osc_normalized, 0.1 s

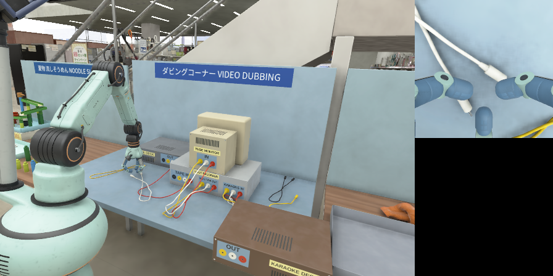R 468 135 29, 0 0 -100, 12 99 0, 25, tips 0 -20 132, 18 11 133, -18 10 132. Base. Camera -498 -753 622, 87 41 -29, 43 -90 4

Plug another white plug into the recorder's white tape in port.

[-0.024, -0.003, -0.019, 0.000, 0.000, 0.079, 0.65, 0.000, 0.000, 0.000, 0.000, 0.000, 0.000, 0.000, 0.000, 0.000, 0.000, 0.000, 0.000]
